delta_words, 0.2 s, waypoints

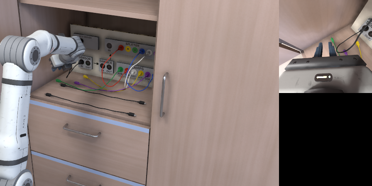R -350 550 1382, -49 65 58, 75 -2 66, 20. Base. Camera 655, 2 43 90, 100 -5 0

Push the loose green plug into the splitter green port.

R left 9 down 30 away 30 tipnear 1 ccw 10 B500500500
